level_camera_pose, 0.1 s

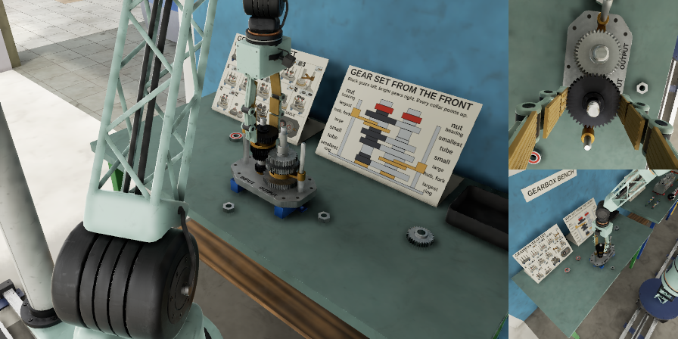R 25 593 1104, 0 100 0, -69 0 -73, 80. Camera 798, 0 55 83, 100 0 0
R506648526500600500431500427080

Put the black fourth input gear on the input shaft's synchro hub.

R506648526500600500431500427070
